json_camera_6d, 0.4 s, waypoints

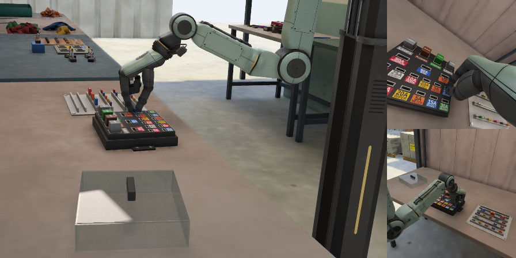R -166 -66 1412, -8 96 28, -99 -3 -17, 0, tips 19 46 148, 23 67 150, 8 54 76, -14 52 68. Base. Camera 1269, 6 -95 -29
{"arm": {"position": [-0.166, -0.066, 1.412], "rotation": [0.149, 0.288, -0.946, -0.986, -0.034, -0.165], "gripper": 0.000, "thumb": [0.019, 0.046, 0.148], "index": [0.023, 0.067, 0.150], "middle": [0.008, 0.054, 0.076], "ring": [-0.014, 0.052, 0.068]}, "base": [0.000, 0.000, 0.000]}

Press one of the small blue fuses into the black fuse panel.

{"arm": {"position": [-0.170, -0.081, 1.414], "rotation": [0.151, 0.287, -0.946, -0.985, -0.039, -0.169], "gripper": 0.006, "thumb": [0.019, 0.037, 0.148], "index": [0.020, 0.077, 0.150], "middle": [0.008, 0.055, 0.080], "ring": [-0.014, 0.050, 0.073]}, "base": [0.000, 0.000, 0.000]}
